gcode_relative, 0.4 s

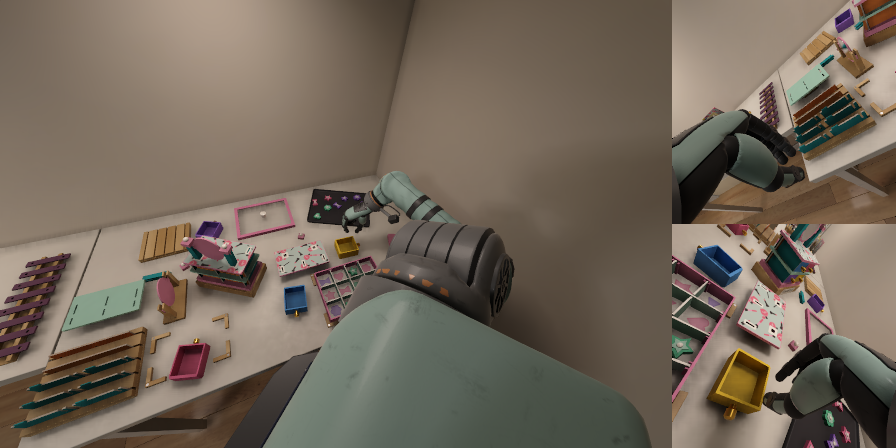R 239 -514 83, -1 1 -100, 86 52 0, 9, tips 13 24 104, 13 54 106, 5 36 63. L 423 238 196, 0 0 -100, -93 38 0, 14, tips 13 -26 105, 17 -52 106, 3 -52 106. Base. Head -59 46. Camera 64 -70 638, 31 -59 -75, -85 -52 5

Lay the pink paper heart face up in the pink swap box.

T1 G91 G1 X53.1 Y-78.5 Z-1.8 A-0.4 B-0.1 C-14.8 S9.0
T2 G91 G1 X0.0 Y0.0 Z0.0 A0.0 B0.0 C0.0 S14.1
